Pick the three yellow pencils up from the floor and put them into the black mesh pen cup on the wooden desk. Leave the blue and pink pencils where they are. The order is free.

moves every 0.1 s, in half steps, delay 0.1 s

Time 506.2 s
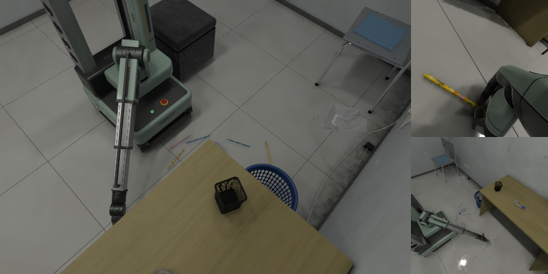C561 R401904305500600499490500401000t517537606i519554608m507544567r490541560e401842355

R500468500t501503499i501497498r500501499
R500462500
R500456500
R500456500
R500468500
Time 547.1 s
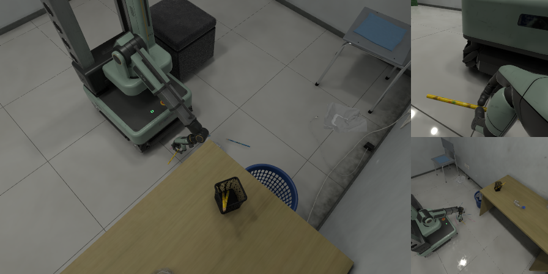C561 R469881432474588461417500556000t518537606i519554608m506543567r490541560e491823451

R500436500e500438502
R500438500e500440502
R500446500e500446500
R500458500e500458500
hold
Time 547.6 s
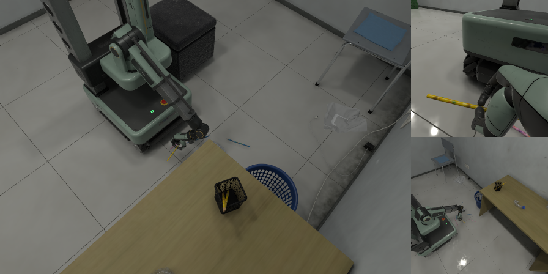C561 R469868432474588461417500556000t518537606i519554608m506543567r490541560e491809451

hold
hold
hold
R500478498498506496500
R500456496496512492500
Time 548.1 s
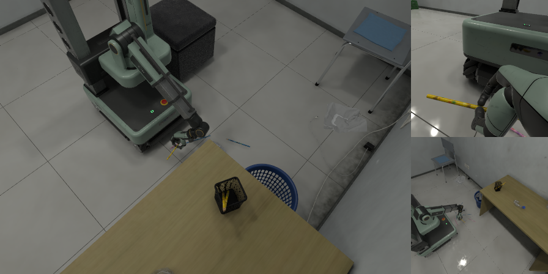C561 R469866432474588461417500556000t518537606i519554608m506543567r490541560e491808451

R502424494492520484500
R504400490490528478500
R508380484485534474500
R509370476483536472500
R511366470483538470500
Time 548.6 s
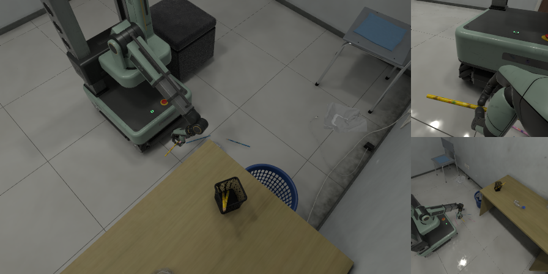C561 R470849430478589459428513568000t518537606i519554608m506543567r490541560e486787448

R513366464483538468500
R515366460481538468500t501502499i500497498
R517366458481538468500t501503499
R517364456481538468500m500501500r500500499
R519364454481538468500i501497498m500501499
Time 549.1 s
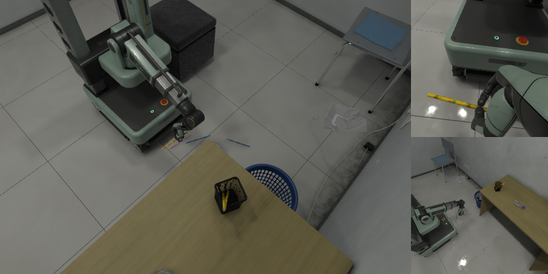C561 R472826423485588454450533580000t518537606i519554608m506543567r490541560e481766443

R519364452481538468500
R521366450481538468500
R521364448481538468500
R521364448481538468500
R521364448481538468500
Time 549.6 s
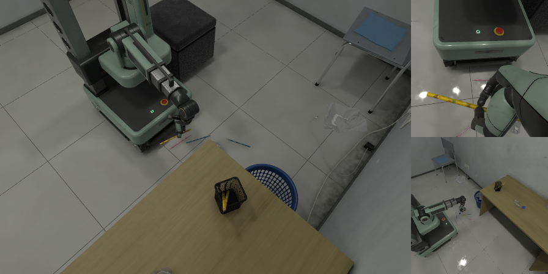C561 R477797413491584446484552584000t518537606i519554608m506544566r490541559e473737436

R521364446481536466500
R521362446481536466500
R521362444483536466500
R521362444483538466500
R521362444483538466500
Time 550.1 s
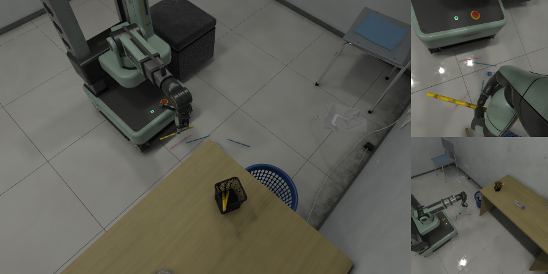C561 R481773404494579439514561578000t518537606i519554608m506544566r490541559e469719432

R521360444483538466500
R521360444483536466500
R521360442483536466500
R521360442483536466500
R521358442483538464500
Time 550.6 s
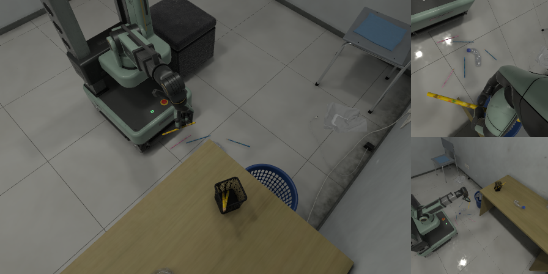C561 R485743392495573432549561562000t518537606i519554608m506544566r490541559e464695427

R523358442483538464500
R523358440483536464500
R523360440483536464500
R523360438483536464500
R523360438485536464500
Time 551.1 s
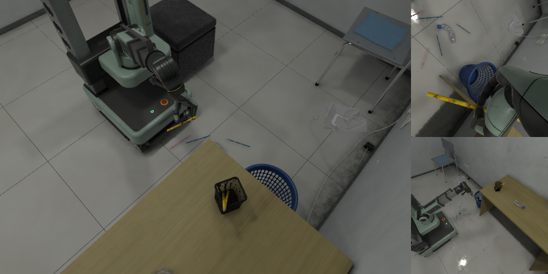C561 R489715380494567426575552540000t518537606i519554608m506544566r490541559e462675423

R525362437485536462500
R525362435485536462500
R527364435485534462500
R527366433485534462500
R531370431485534462500
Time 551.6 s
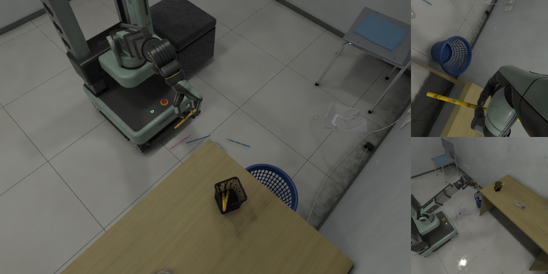C561 R493688368491561421593533516000t518537606i519554608m506544566r490541559e464658419

R532374427485534462500
R538384425487532462500
R538394427487528464500
R537414437489522468500
R529436449491516476500
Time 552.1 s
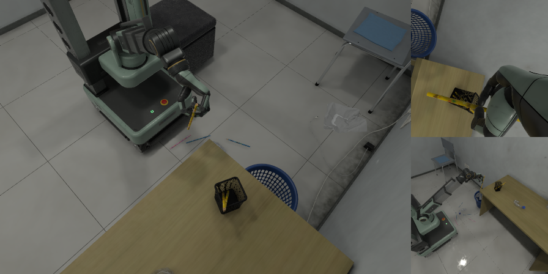C561 R500665354489557419599509493000t518537606i519554608m506544566r490541559e469645411

R519462468496510484500
Rt501502499i500497499
Rm500500501
Rr500500501
R502500498498500500500t500502499
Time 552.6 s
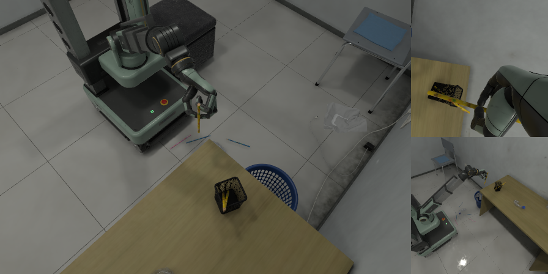C561 R503659349489556418599500487000t519537606i519554608m506544567r490541559e471642409

hold
hold
R512500482
R523500461498500500500
R543500431494500500500
